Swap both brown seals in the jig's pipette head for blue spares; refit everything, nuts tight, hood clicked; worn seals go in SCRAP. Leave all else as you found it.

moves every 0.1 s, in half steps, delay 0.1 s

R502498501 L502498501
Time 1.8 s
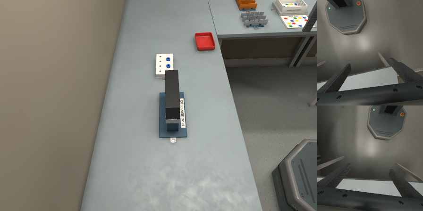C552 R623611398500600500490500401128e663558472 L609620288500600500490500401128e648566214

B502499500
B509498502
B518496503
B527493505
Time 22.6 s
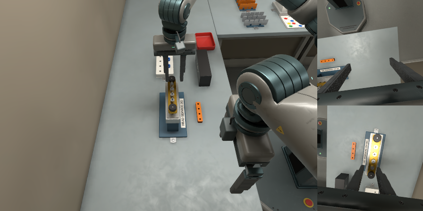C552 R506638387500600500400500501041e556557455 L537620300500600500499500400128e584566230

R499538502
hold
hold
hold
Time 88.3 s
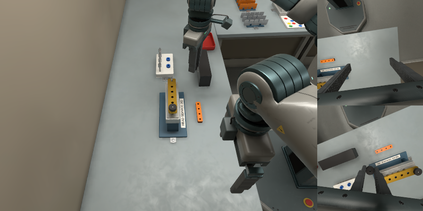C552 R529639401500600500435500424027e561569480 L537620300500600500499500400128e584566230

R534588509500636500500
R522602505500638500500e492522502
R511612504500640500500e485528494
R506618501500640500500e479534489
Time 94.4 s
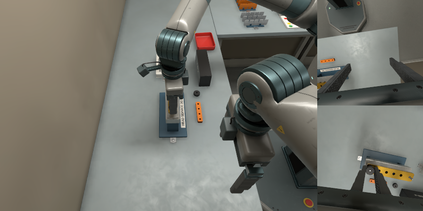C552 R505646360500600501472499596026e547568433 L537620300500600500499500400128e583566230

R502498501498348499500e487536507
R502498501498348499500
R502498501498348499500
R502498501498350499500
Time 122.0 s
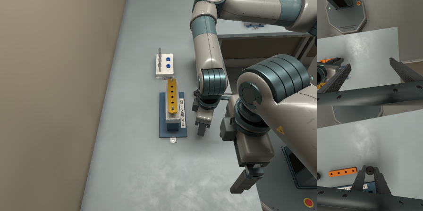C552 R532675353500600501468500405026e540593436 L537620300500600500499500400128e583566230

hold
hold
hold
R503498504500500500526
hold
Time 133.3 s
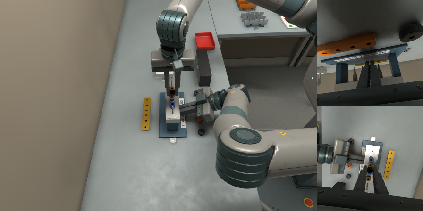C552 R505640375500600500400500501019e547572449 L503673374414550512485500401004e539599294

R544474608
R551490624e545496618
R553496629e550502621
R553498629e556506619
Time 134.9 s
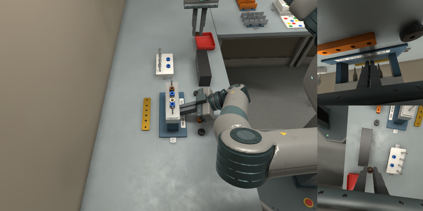C552 R536635455500600500400500501019e594579517 L503673374414550513486500401004e539599294

R552508626
R550522625
R549540620e593552542
R544562608
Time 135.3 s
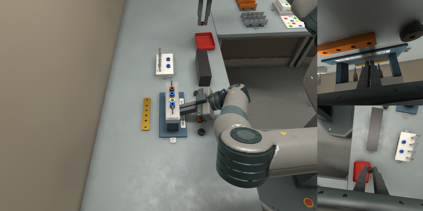C552 R544637477500600499400500501019e611588527 L503673375414550512485500401004e539599294

R538584594
R531604572
R523616554
R517614532
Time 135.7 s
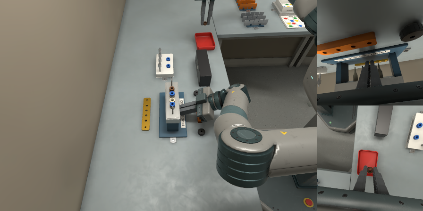C552 R551649493500600500400500501019e625597532 L503672375414550512485500401004e539599294

R511602517
R506566506
R504534502
hold
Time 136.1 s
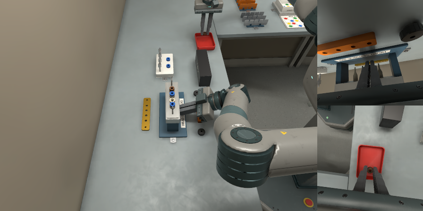C552 R553667498500600500400500501019e629603534 L503673375414550512485500401004e539599294

hold
hold
R503512504 L501498498500500500512
R502528508
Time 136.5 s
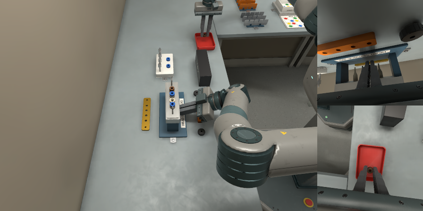C552 R553668498500600500400500501019e630603534 L503673375414550512485500401004e539599294

R503540511
R502542513
R504530509
hold
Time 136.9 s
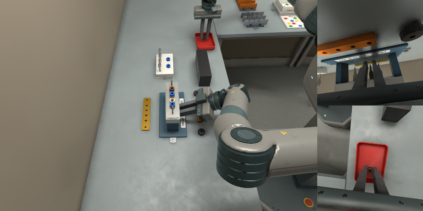C552 R553675500500600500400500501019e631604534 L503673375414550512485500401016e539599294

L503498499
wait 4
R502496496
hold
hold
R502498496500500500512
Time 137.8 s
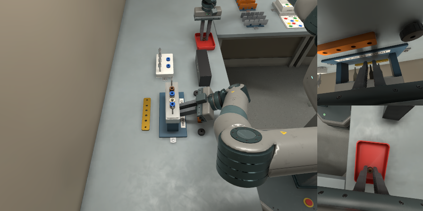C552 R553676500500600500400500501019e631605534 L503673375414550512485500401016e539599294

R501498498
hold
hold
R501494498
R501492498
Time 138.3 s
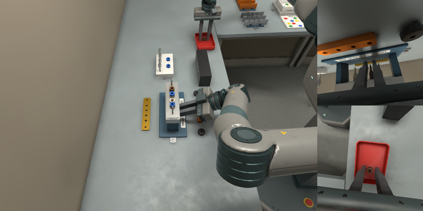C552 R553676500500600500400500501031e631605534 L503673375414550512485500401016e539599294

R501472498
R502442496
R494412490
R478390477e464466492
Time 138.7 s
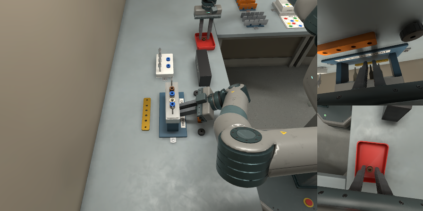C552 R553673500500600500400500501031e631604534 L503673375414550512485500401016e539599294

R455398457e433450484
R431422435e401446473
R412454420e383446464
R401478410e373450453
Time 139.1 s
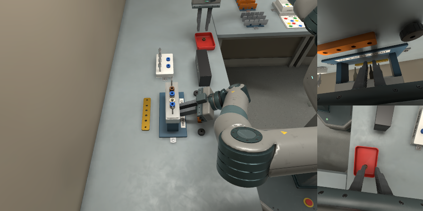C552 R547657495500600500400500501031e623598532 L503673375414550512486500401016e539599294

R397492405
R395496404
R396498402
R395498404
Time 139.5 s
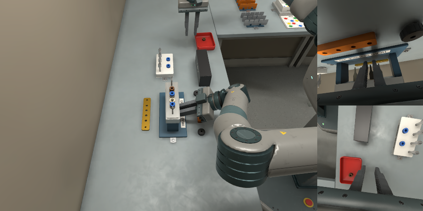C552 R530654480501600500400501501031e602590524 L503673375414550512486500401016e539599294

R395500404
R395502404e388480414
R410518414
R432544436
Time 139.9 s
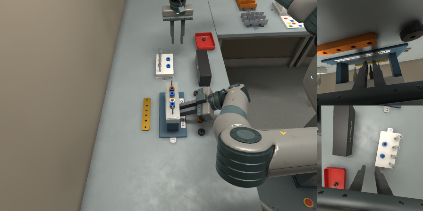C552 R512655464501600500400501501031e583587511 L503673375414550512486500401016e539599294

R460564460
R482570483
R495554493
R499532497
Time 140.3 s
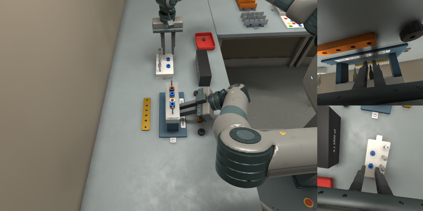C552 R503663456501600500400501501031e573589504 L503673375414550512485500401016e539599295

hold
hold
hold
hold
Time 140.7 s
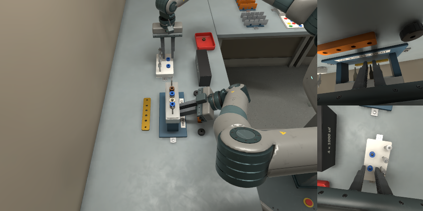C552 R502668456500600500400500501031e573591504 L503673375414550512485500401016e539599294

R503514499
R504528497
R504528497
hold
hold
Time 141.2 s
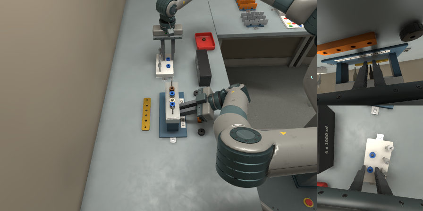C552 R503671456500600500400500501031e572593504 L503673375414550512485500401016e539599294

R501498498
hold
hold
R501498498500500500469
hold
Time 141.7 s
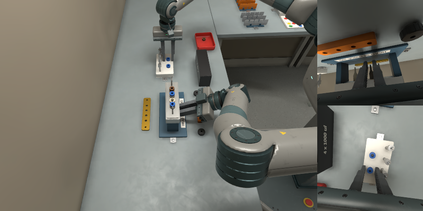C552 R502672456500600500400500501029e572593504 L503673375414550512485500401016e539599294

hold
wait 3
R503472499
R502444496
R501410494
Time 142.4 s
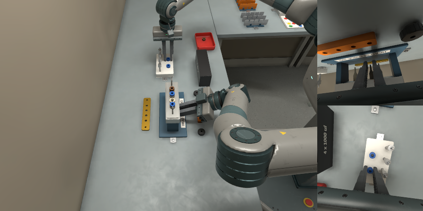C552 R503672456500600500400500501019e572593504 L503673375414550512485500401016e539599294

R502390488e499448486
R504378472
R504374455
R504384429
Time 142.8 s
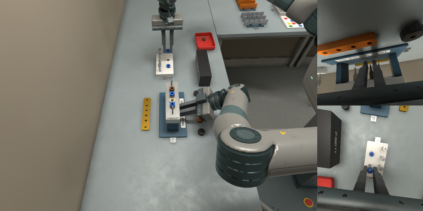C552 R502656454500600500400500501019e573585503 L503673375414550512485500401016e539599294

R504400409
R506426389
R506446376e454460425
R507468365e451466419
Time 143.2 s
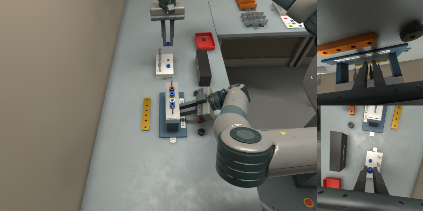C552 R503639441500600500400500501019e569577495 L503673375414550512486500401016e539599294

R508482361
R509492359
R506498360
R506498360
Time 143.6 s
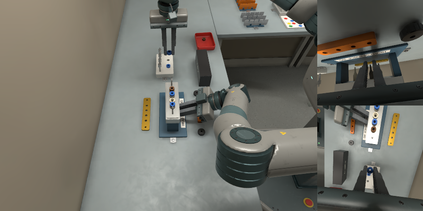C552 R504635419500600501400500501019e561571482 L503673375414550512486500401016e539599295

R506498360e455488395
R508498361
R508500361
R507510367
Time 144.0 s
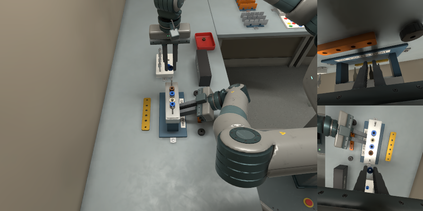C552 R504635396500600500400500501019e553569465 L503673375414550512486500401016e539599295

R507524379
R504542413
R504556450
R503562481
